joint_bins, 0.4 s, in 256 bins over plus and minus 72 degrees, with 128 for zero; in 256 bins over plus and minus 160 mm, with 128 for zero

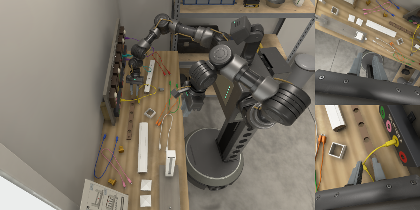R joints 93 42 -116 88 -37 15 -111, 606 -242 883, 17 49 -86, 95 -32 0, 26. L joints 166 29 -123 109 -77 52 -21, 414 249 1334, 20 0 -98, 0 -100 0, 26. Torso joints 737. Base. Camera 605 750 2101, -9 -58 -81, -99 16 0

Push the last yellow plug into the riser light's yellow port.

133 120 116 114 122 152 93 60 128 128 128 128 128 128 128 61 128 128 128 128
